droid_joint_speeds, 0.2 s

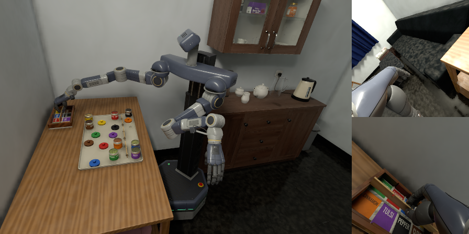R joints 65 85 -99 36 83 -40 6, 565 -688 61, 0 -14 -99, 85 -51 7, 0, tips 15 41 123, 24 53 125, 7 53 125, -10 43 56, -22 42 51. L joints -20 62 66 116 -46 -94 -36, 421 415 146, 0 -1 -100, -77 -64 0, 96, tips 15 12 123, 21 -106 124, 4 -106 125, -13 -107 122, -28 -104 102. Torso joints 517. Base. Camera 1074 670 817, -70 -50 -50, -62 78 9

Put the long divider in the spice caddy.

[0.02, -0.01, -0.02, 0.05, -0.03, 0.02, 0.05, 1.00, 0.000, 0.000, 0.000, 0.000, 0.000, 0.000, 0.000, 0.000, 0.000, 0.000, 0.000, 0.000, 0.000, 0.000, 0.000, 0.00, 0.00, 0.00, 0.00, 0.00, 0.00, 0.00, 0.00, 0.000, 0.000, 0.000, 0.000, 0.000, 0.000, 0.000, 0.000, 0.000, 0.000, 0.000, 0.000, 0.000, 0.000, 0.000, 0.000, 0.000, 0.000, 0.00]
